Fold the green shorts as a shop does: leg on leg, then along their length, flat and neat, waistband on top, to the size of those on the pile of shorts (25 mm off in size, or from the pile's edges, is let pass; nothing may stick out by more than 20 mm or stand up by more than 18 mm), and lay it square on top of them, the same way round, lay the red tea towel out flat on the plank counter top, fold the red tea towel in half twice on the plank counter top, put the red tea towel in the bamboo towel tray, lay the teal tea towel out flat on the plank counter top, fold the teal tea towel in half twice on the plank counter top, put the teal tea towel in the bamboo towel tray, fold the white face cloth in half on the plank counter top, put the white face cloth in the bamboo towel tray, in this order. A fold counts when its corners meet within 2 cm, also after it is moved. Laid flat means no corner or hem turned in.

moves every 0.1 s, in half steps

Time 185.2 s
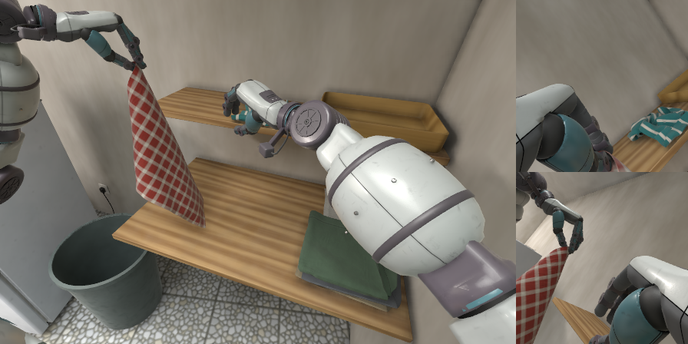C535 R488559392454566560460425552032t521532653i530584655m506584654e570569247 L423534419540582542443558441000t520453654i530436655m506439655e322600379

Rt501492500i500508500
hold
Rt500498500
Rm500501500
hold
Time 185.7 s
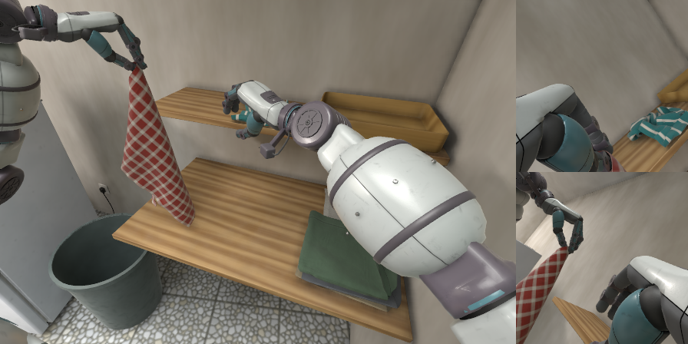C535 R488559392454566560460425553044t521526653i530590655m506590655e570569247 L423534419540582542443558441000t520453654i530436655m506439655e322600378

hold
hold
B500501500
B500507500
R500500500 B500515500
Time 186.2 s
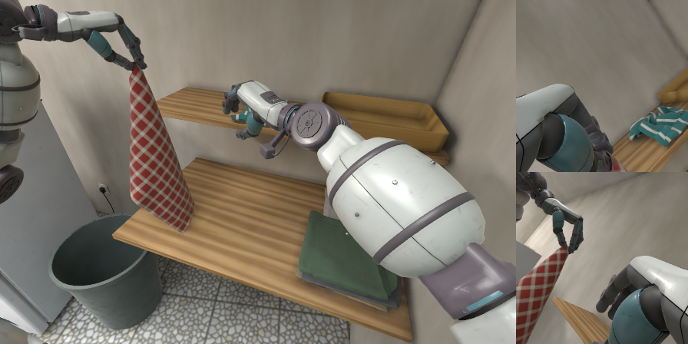C535 R488559392454566560460425552044t521526653i530590655m506591655e569569247 L423534419539582542443557441000t520453654i530436655m506439655e321600379

B500523500
B500529500
B500531500
B500528500
B500522500
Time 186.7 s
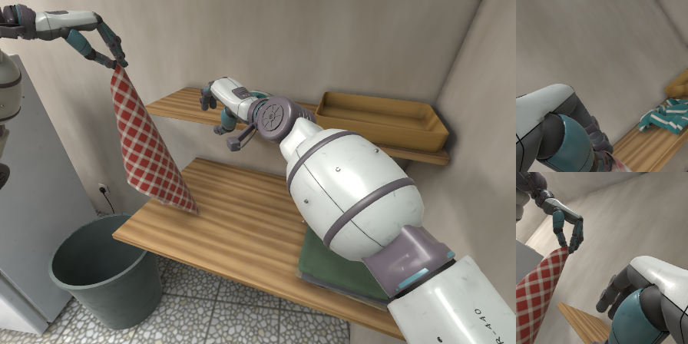C535 R472559397455566560460425553044t521526653i530590655m506591655e556569252 L407534424540582542443558441000t520453654i530436655m506439655e308600383

B500514500
hold
hold
hold
hold
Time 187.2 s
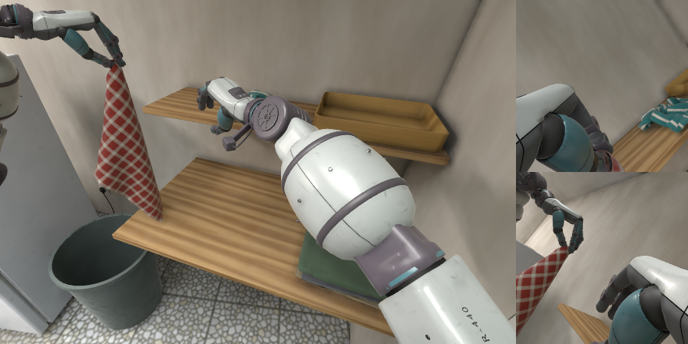C535 R472559398454566560460425552044t521526653i530590655m506591655e553569253 L407534425540582542443558441000t520453654i530436655m506439655e305600384

hold
hold
hold
hold
hold
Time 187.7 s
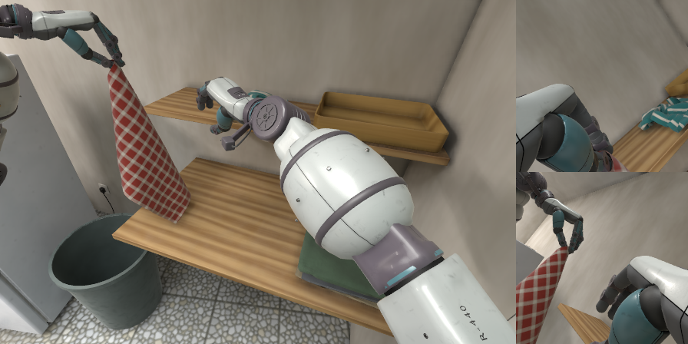C535 R471559398454566560460425552044t521526653i530590655m506591655e553569253 L406534425540582542443558441000t520453654i530436655m506439655e305600384

Re498514502
Re494530505
Re491542509
Re489544509
Re487548511
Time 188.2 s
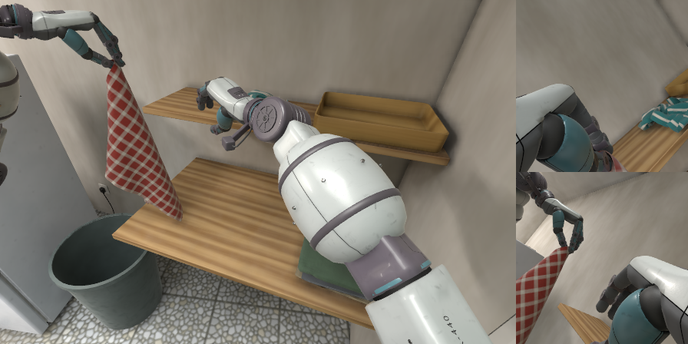C535 R471559398454566560460425553044t521526653i530590655m506591655e552577255 L406534425540582542443558441000t520453654i530436655m506439655e305600384

Re485552513
Re481556514
Re479558516
Re476560520
Re474564522
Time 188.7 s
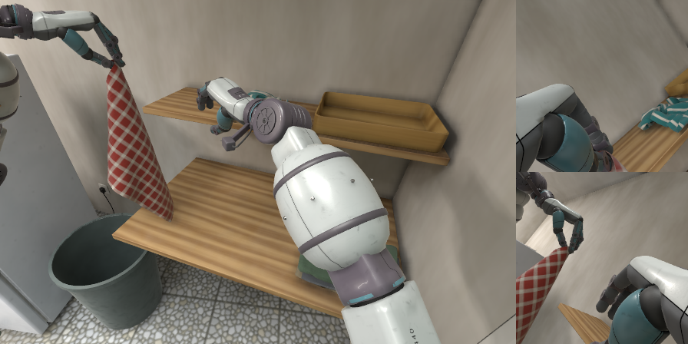C535 R471559398454566560460425553044t521526653i530590655m506591655e547591258 L406534425540582542443557441000t520453654i530436655m506439655e305600384

Re470564525
Re464566527
Re459568532
R498500500e455568534
Re453566538
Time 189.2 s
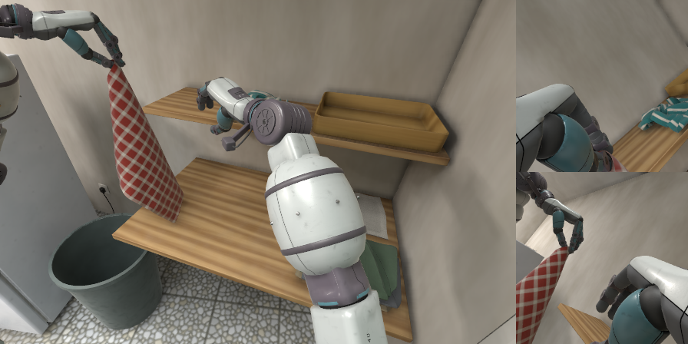C535 R471559398454566560460425552044t521526653i530590655m506591655e537609266 L406534425540582542443558441000t520453654i530436655m506439655e305600384

Re449564541
R500500502e444564545
Re440560547
Re451544536
hold
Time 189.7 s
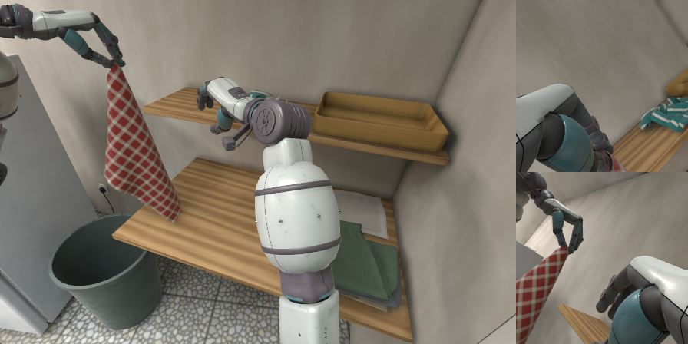C535 R471559398454566560460425552044t521526653i530591655m506591655e523624276 L406534425540582542443558441000t520453654i530436655m506439655e305600384

hold
hold
hold
hold
hold
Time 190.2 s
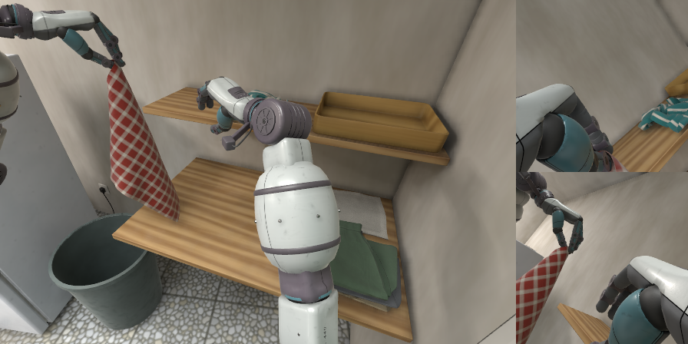C535 R471559398454566560460425553044t521526653i530591655m506591655e522624277 L406534425540582542443558441000t520453654i530436655m506439655e305600384

hold
hold
hold
hold
hold
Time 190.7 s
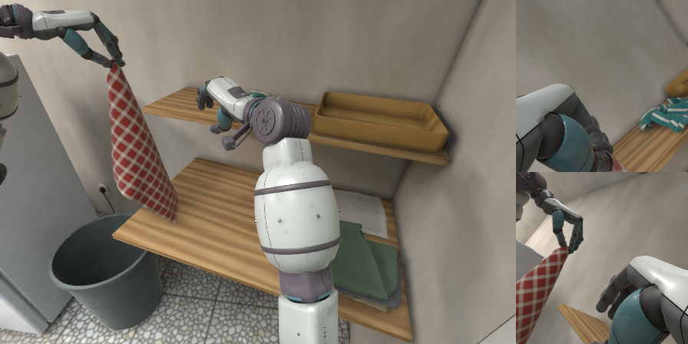C535 R471559398454566560460425553044t521526653i530591655m506591655e523624277 L406534425540582542443558441000t520453654i530436655m506439655e305600384

hold
hold
hold
hold
hold
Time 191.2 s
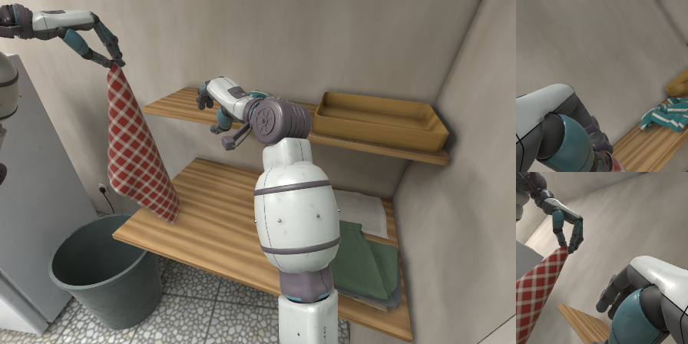C535 R471559398454566560460425553044t521526653i530591655m506591655e523624277 L406534425540582542443558441000t520453654i530436655m506439655e305600384

hold
hold
hold
hold
hold
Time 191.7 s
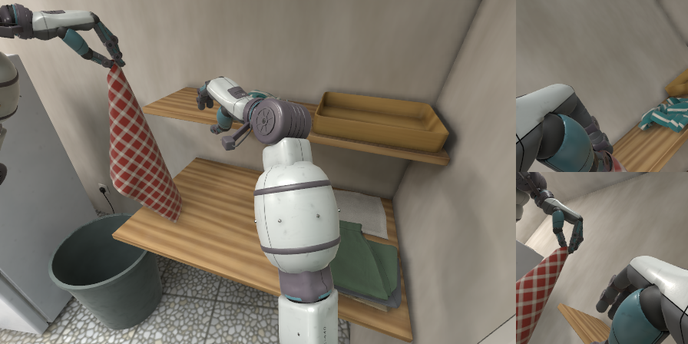C535 R471559398454566560460425553044t521526653i530591655m506591655e523624277 L406534425540582542443558441000t520453654i530436655m506439655e305600384

hold
hold
hold
hold
hold
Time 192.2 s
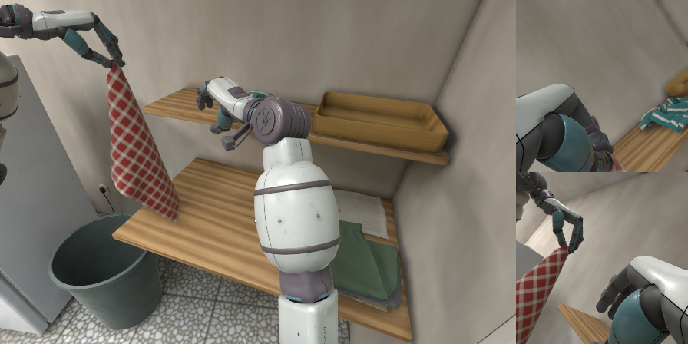C535 R471559398454566560460425553044t521526653i530591655m506591655e523624277 L406534425540582542443558441000t520453654i530436655m506439655e305600384

hold
hold
hold
hold
hold
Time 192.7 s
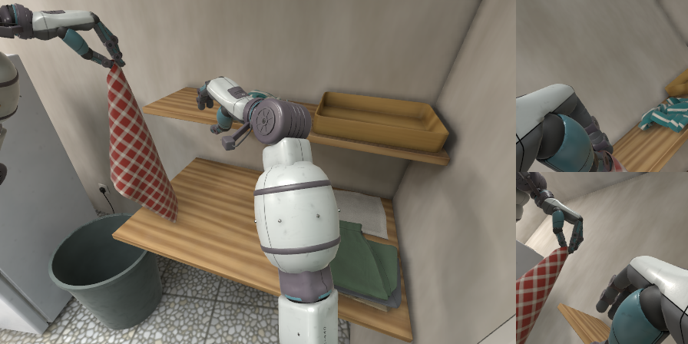C535 R471559398454566560460425553044t521526653i530591655m506591655e523624277 L406534425540582542443558441000t520453654i530436655m506439655e305600384

hold
hold
hold
hold
hold
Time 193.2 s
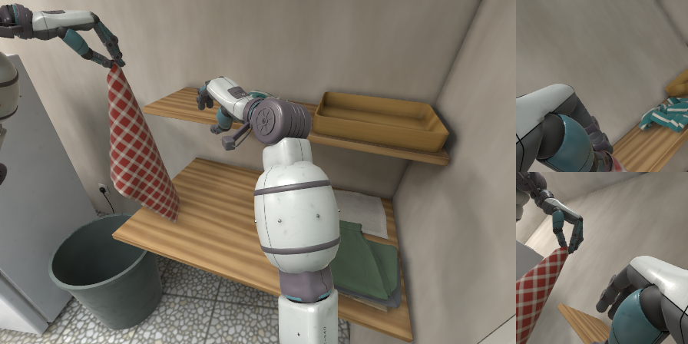C535 R471559398454566560460425553044t521526653i530591655m506591655e523624277 L406534425540582542443558441000t520453654i530436655m506439655e305600384

hold
hold
hold
hold
hold
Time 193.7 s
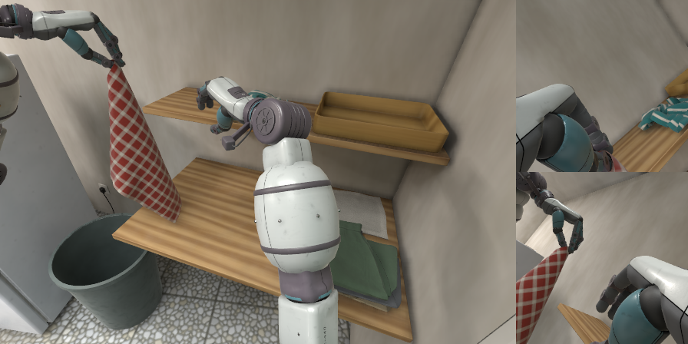C535 R471559398454566560460425553044t521526653i530591655m506591655e523624277 L406534425540582542443558441000t520453654i530436655m506439655e305600384

hold
hold
hold
hold
hold
hold
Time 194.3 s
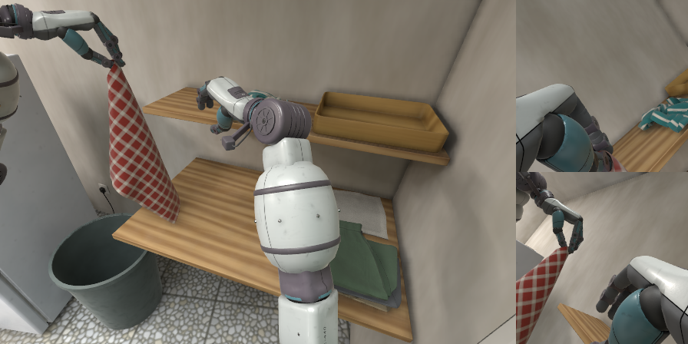C535 R471559398454566560460425553044t521526653i530591655m506591655e523624277 L406534425540582542443558441000t520453654i530436655m506439655e305600384

hold
hold
hold
hold
hold
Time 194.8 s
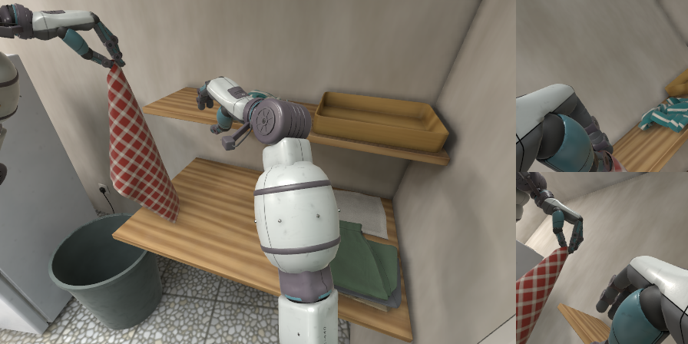C535 R471559398454566560460425553044t521526653i530591655m506591655e523624277 L406534425540582542443558441000t520453654i530436655m506439655e305600384

hold
hold
hold
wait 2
R500506498t500498500i500501500m500501500 L500498500502496500500
R498514496502502502500t500497500i500502500m500502500 L500496502504492500500
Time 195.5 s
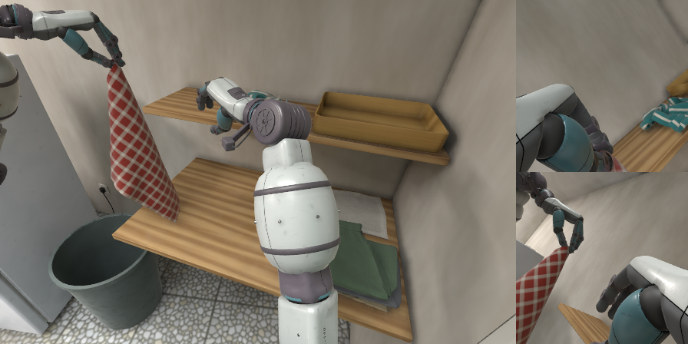C535 R471560398454566560460425553046t521525653i530591655m506591655e522624277 L406534425539581543444558441000t520453654i530436655m506439655e305599384

R497522494504504502500i500502500 L502494504506488499500
R497528492506504503500 L502492504506484497500
R497536490506506503500 L500488504508480497500
R495542490506506503500 L503488506510476499500
R495540490506506503500 L503488506512476499500
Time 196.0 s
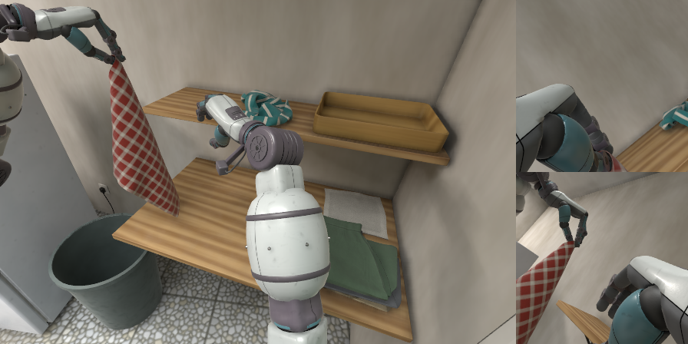C535 R470568396456561565465421550049t521523653i530593655m506593655e518632269 L406531427532578554455563437000t520453654i530436655m506439655e308598386

R497542490506506503500e467542465 L503490506512476499500
R495542490506506503500 L501490506510476497500
R495542490506506503500 L503488508510476497500
R495540490506506503500 L503488508510476499500
R495542488506506503500 L503490508510476499500
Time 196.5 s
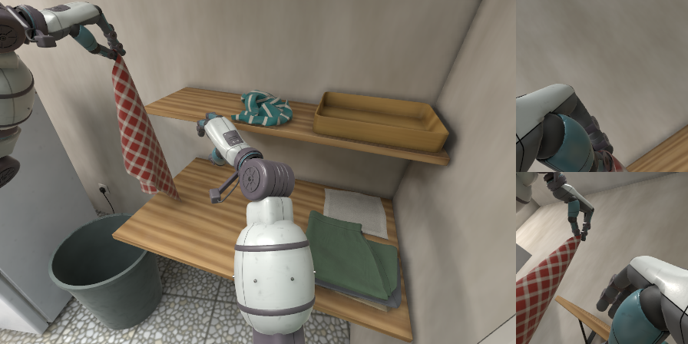C535 R470578394457557571469418548049t521523653i530593655m506593655e509642259 L406529429522572566469569435000t520453654i530436655m506439655e313596388

R495542488507506505500 L503490506510476499500
R495542490507504505500t500501500 L503490508510476499500
R495542490506504503500 L503488508512476499500
R497540492508506503500 L503488508512476497500
R495542490506506503500 L505490508510476497500
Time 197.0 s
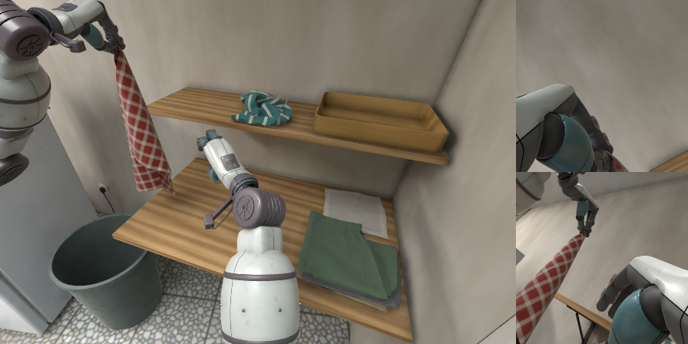C535 R468589391459549577476413543048t521524653i530593655m506593655e499650249 L406525432507564576486576437000t520453654i530436655m506439655e319593390

R495544490506506503500e451528466 L505490508510476499500
R495542490506506503500 L505488508510476499500
R495542490506506503500 L503490510510476499500e521478510
R495540490506506503500 L503490510510476497500e521478510
R495542490506506503500i500499500m500499500 L503490510510476497500
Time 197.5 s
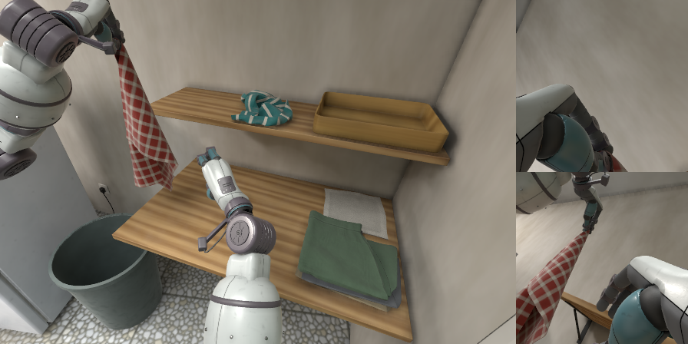C535 R467600389462544581480410539048t521524653i530593655m506593655e487656240 L407522434491557581500582442000t521453654i530436655m506439655e325588393

R495542490506506503500 L505490508510476499500
R495542490506506503500 L503490510510476499500e540498502
R495540490506506503500 L503488510510476499500e552512497
R495542490506506503500 L505492510510476499500e558522493
R495536492506506503500 L505490510510478499500e555522491
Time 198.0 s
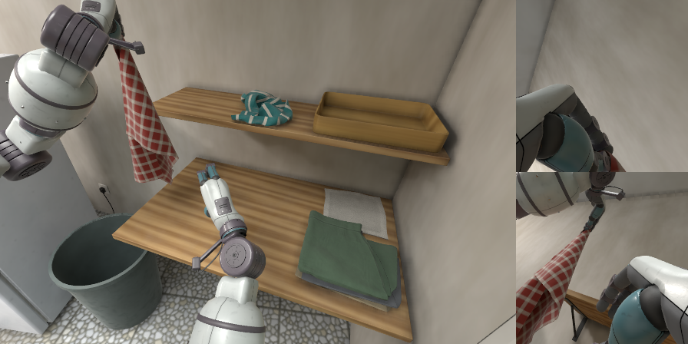C535 R466610386465537586485407534047t521524653i530592655m506592655e473661233 L407519437474551582513586451000t521453654i530436655m506439655e336589393

R495534492506504503500 L503492508510480499500e549524490
R497526494504502504500 L501494506508484499500e539520491
R498518496502502502500 L501496506504488500500e529516491
R498508498
L502500500502498500500
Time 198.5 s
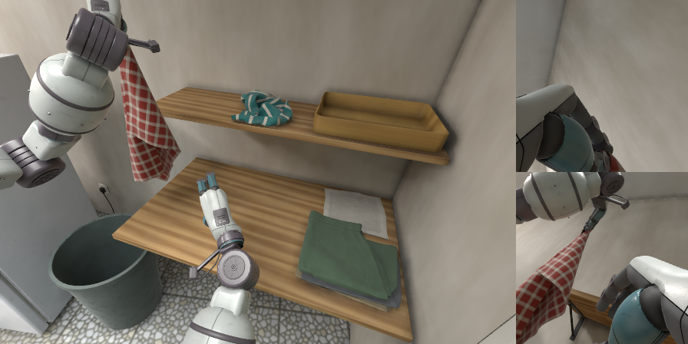C535 R466615386466534588488406532047t521524653i530592655m506592655e463664231 L407517438466548581518588456000t521453654i530436655m506439655e346593391

R500502500500500500500
L500500500
hold
hold
hold
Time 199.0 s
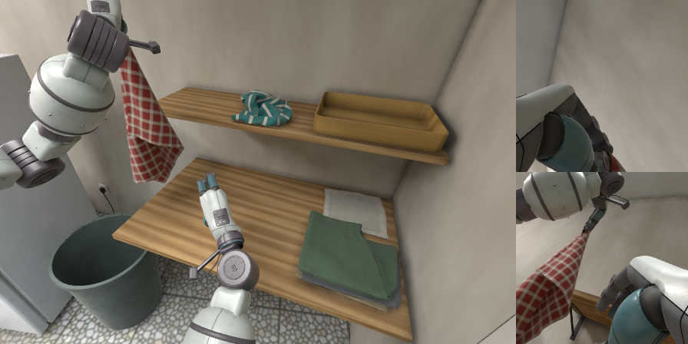C535 R466615386466534588488406532047t521524653i530592655m506592655e463664231 L407518438466547581518588457000t521453654i530436655m506439655e346593391

hold
hold
hold
hold
hold
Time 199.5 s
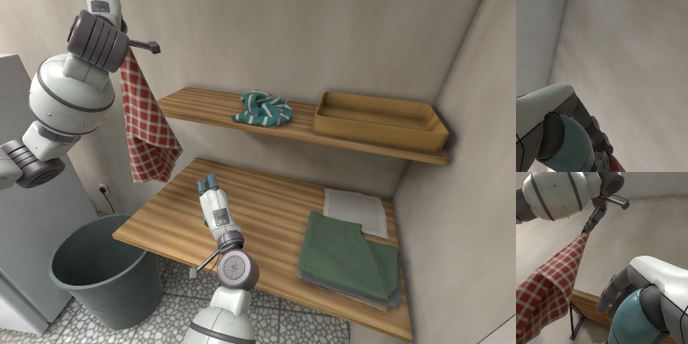C535 R466615386466534588488406532047t521524653i530592655m506592655e463664231 L407518438466547581518588457000t521453654i530436655m506439655e346593391

hold
hold
hold
hold
hold
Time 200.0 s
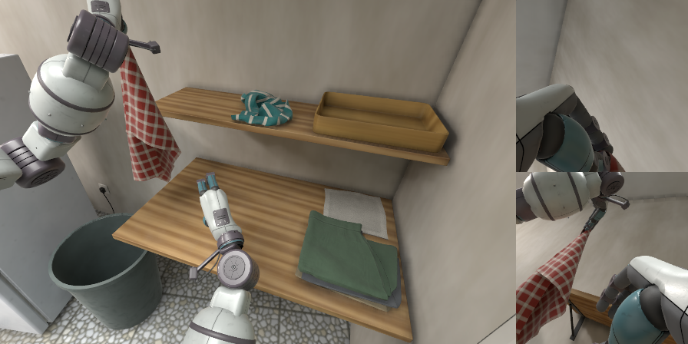C535 R466615386466534588488406532047t521524653i530592655m506592655e463664231 L407518438466547581518588457000t521453654i530436655m506439655e346593391

hold
hold
hold
hold
hold
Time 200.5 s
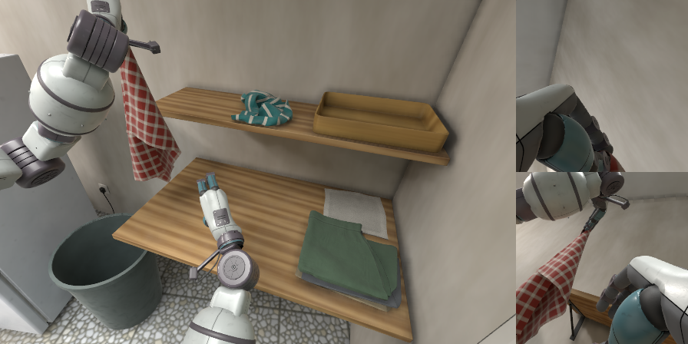C535 R466615386466534588488406532047t521524653i530592655m506592655e463664231 L407518438466547581518588457000t521453654i530436655m506439655e346593391

hold
hold
hold
hold
hold
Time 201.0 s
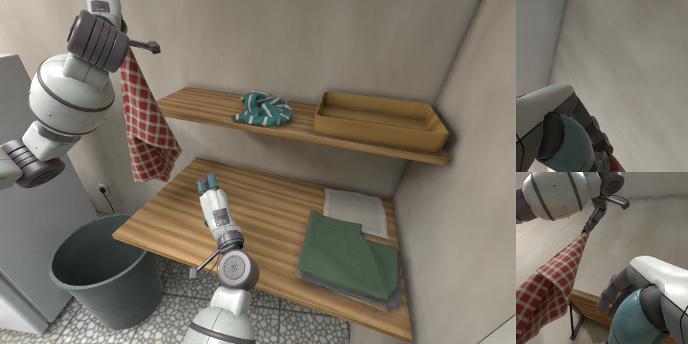C535 R466615386466534588488406532047t521524653i530592655m506592655e463664231 L407518438466547581518588457000t521453654i530436655m506439655e346593391

hold
hold
hold
hold
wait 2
L500494500e510504497
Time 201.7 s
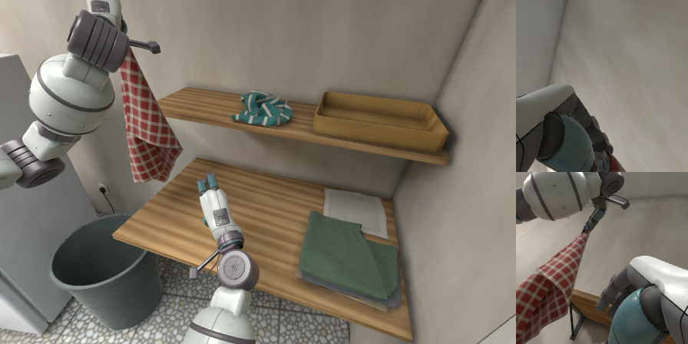C535 R466615386466534588488406532047t521524653i530592655m506592655e463664231 L407518438466547581518588457000t521453654i530436655m506439655e346593391

L500486500e520508494
L500478500e532510493
L500472500e528500498
L500468500e518484504
L498460498
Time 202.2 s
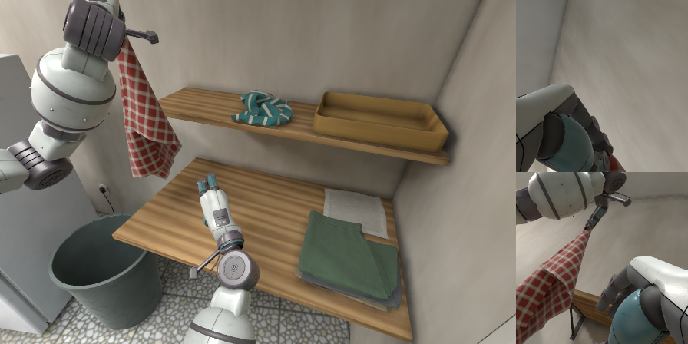C535 R466615386466534588488406532047t521524653i530592655m506592655e463664231 L407512438466547581518588457000t521453654i530436655m506439655e351593390

L498460498
L500460500
L500460500
L500460500
L500460500e509466509
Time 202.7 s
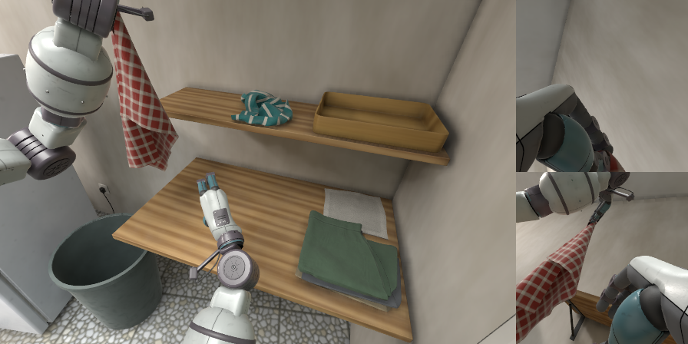C535 R466615386466534588488406532047t521524653i530592655m506592655e463664231 L407502438466547581518588457000t521453654i530436655m506439655e355586392

L500460500
L500464500
L500468500
L500474500
L500482500
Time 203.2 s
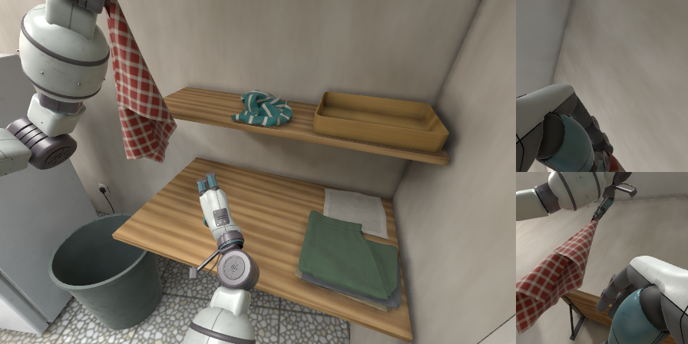C535 R466615386466534588488406532047t521524653i530592655m506592655e463664231 L407493438466547581518588457000t521453654i530436655m506439655e358579394

hold
hold
L500500500
hold
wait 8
R499498510500502504500
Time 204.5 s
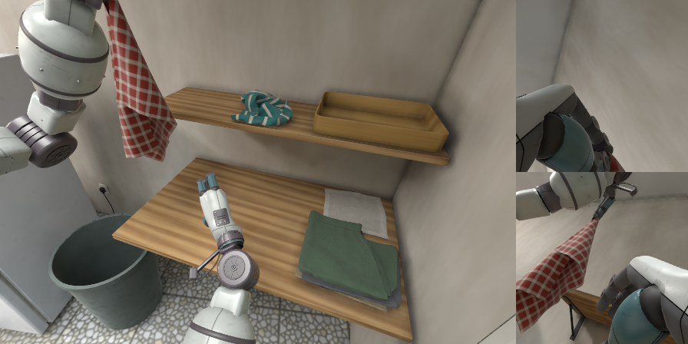C535 R466615386466534588488406532047t521524653i530592655m506592655e463664231 L407491438466547582518588457000t521453654i530436655m506439655e358578394

R496498522501504510500t500501500
R493500539501508516500
R492500549502512520500i500499500e483506530
R489500559500514524500m500499500e508500527
R487502561500514526500m500499500e511500531
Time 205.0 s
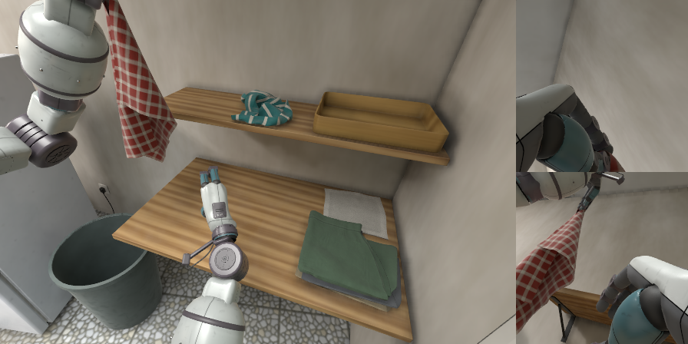C535 R464615396468529590504405532046t522525653i530591655m506592655e460665237 L407491438466547581518588457000t521453654i530436655m506439655e358578394

R486506564500516528500t500501500e505502536
R484508566500516528500e497502538
R480508566498516526500i500499500m500499500e502500542 L500500500
R475512562498516526500m500499500e496500543
R473514561498518526500t500501500e482504544
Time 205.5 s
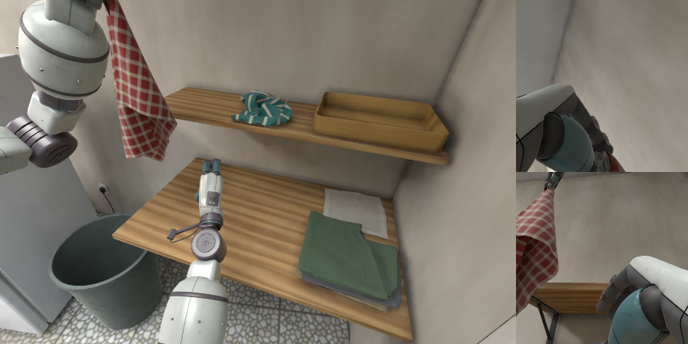C535 R460616413474522594531410529044t522525653i530590655m506590654e460666248 L407492438466547581518588457000t521453654i530436655m506439655e358578394

R473518559496518526500i500499500m500499500e460506548
R467518557496518526500t500501500e446506549
R463520555496518526500t500501500i500499500m500499500e452502548
R461520554498520526500e468498549
R460524548498520526500e482496546
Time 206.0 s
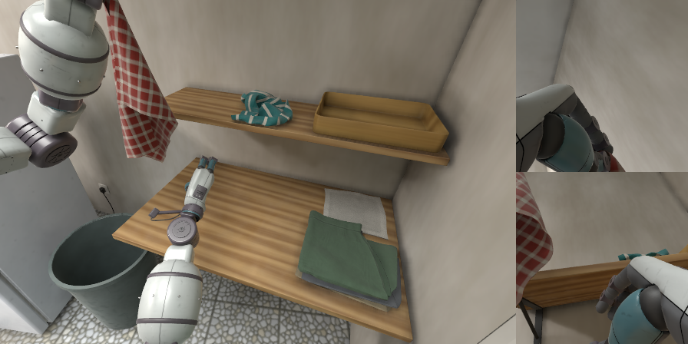C535 R452621428484519597556421524042t522526653i530589655m506589654e449666260 L407491438466547582518588457000t521453654i530436655m506439655e358578394

R457520540500514526500e486496541
R457514532504508528500e485496537
R456506528507504530500t500501500i500499500m500499500e489494535
R456508524507504530500e491494533
R456502520509504529500e493494535
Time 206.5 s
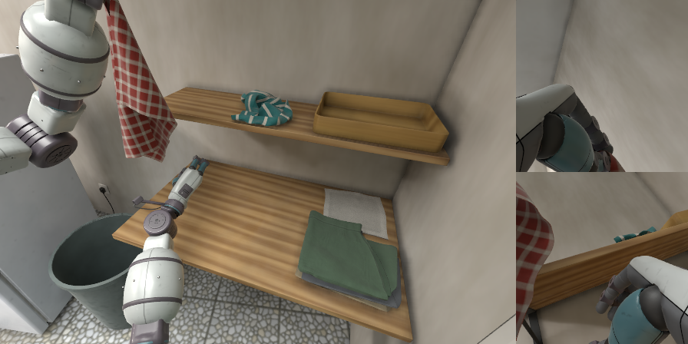C535 R441624436488511599577438516041t522527653i530588655m506588654e446665271 L407491438466547582518588457000t521453654i530436655m506439655e358578394

R455504514511504529500e495494533
R457502512512504527500t499501500e497492534
R459502510514504527500e497490534
R459502508516504527500t500501500i500499500m500499500e499490536
R460502504518504525500i500499500m499500500e497490536
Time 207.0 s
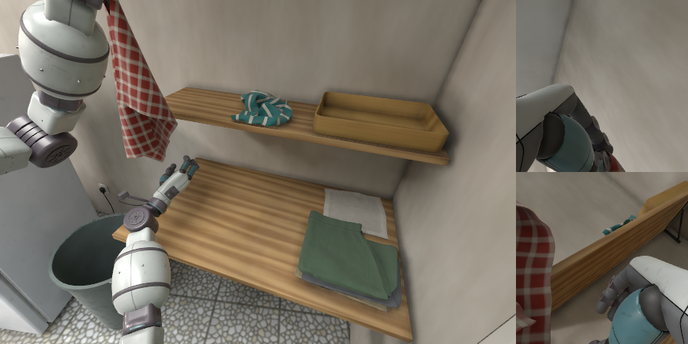C535 R430624439491496599590458506039t521528653i530588655m506588654e445663279 L407491438466547582518588457000t521453654i530436655m506439655e358578394

R460498500520504522500t500501500m500499500e485492529
R461496493520504522500m501500500e468494521
R463496489522504522500m500499500e468496519
R467496487524504520500e484494523
R468496483526502518500e500490528
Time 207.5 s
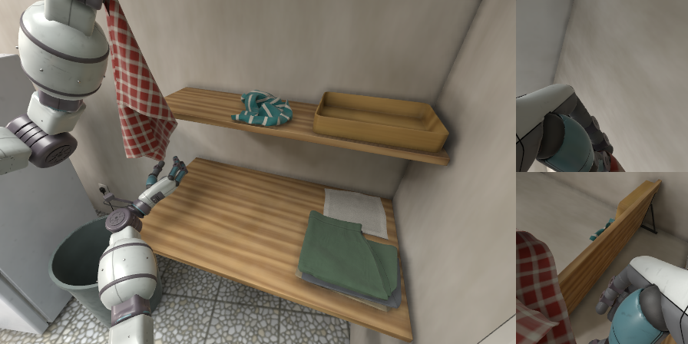C535 R421623437497475597597476497038t521529654i530587655m506587654e440661286 L407492438466547581518588457000t521453654i530436655m506439655e358578394

R472494480525502516500t500501500e498490526
R474494478525502516500i500499500e500490526
R474494474527502516500e505490530
R475496472529500513500e504490526
R477496472529498511500t500501500e504488524
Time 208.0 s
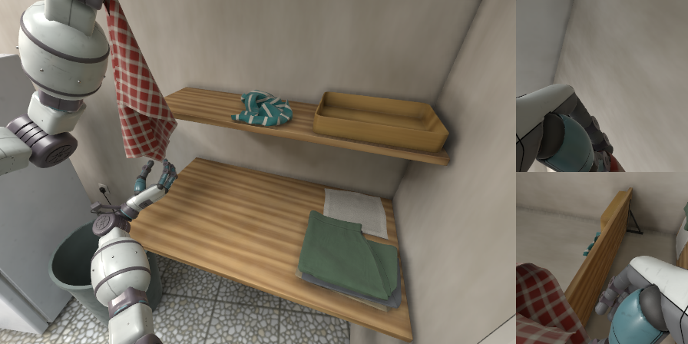C535 R414620430504452588599491491037t521529654i530586655m505587654e441659292 L407491438466547581518588457000t521453654i530436655m506439655e358578394

R482496474527498510500m500499500e502490520
R484494475523500508500e506488524
R488498479519500506500e510490521
R493498487514500505500e510492519
R497500492e507496511
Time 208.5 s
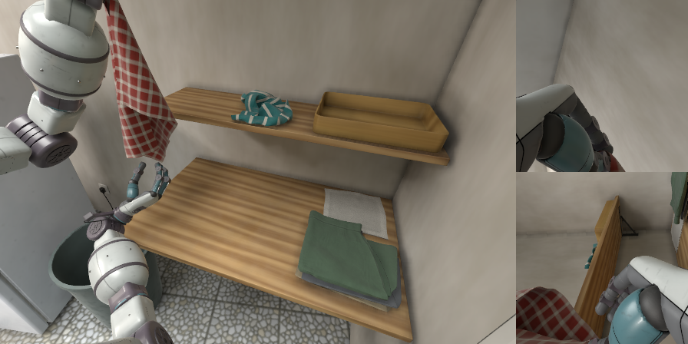C535 R411619424507436577600500491035t522530654i530586655m505586654e442656298 L407491438466547582518588457000t521453654i530436655m506439655e358578394

R498498498e502498504
hold
hold
hold
hold
hold
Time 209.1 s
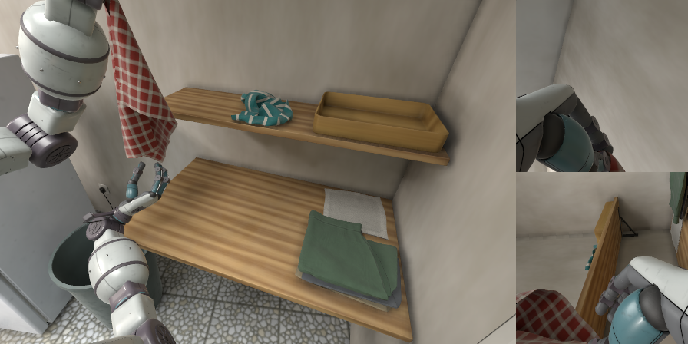C535 R410619424507436576600500491035t522530654i530586655m505586654e443656298 L407492438466547582518588457000t521453654i530436655m506439655e358578394

R501500506i500499500
R501500514t500501500m500499500
R502498522i500499500e502488522
R502498526t500502500i500499500e509484531
R505496532i500499500m500499500e515476539
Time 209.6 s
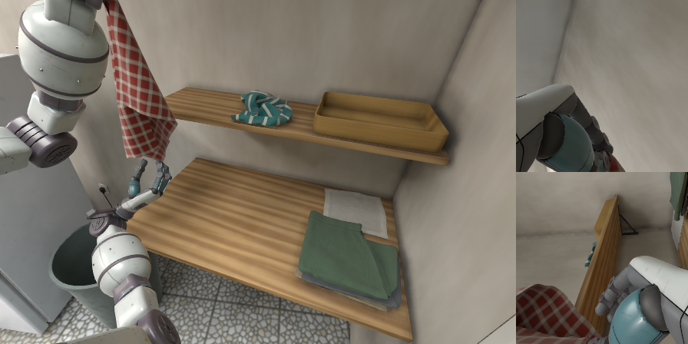C535 R411618428507436576600500491033t522531654i530585655m506585654e443654302 L407491438466547582518588457000t521453654i530436655m506439655e358578394

R505498532i500499500e518474543
R503492532i500499500e518474541
R502492528t500501500i500499500m500499500e511478533
R502480526e506482526
R504470522
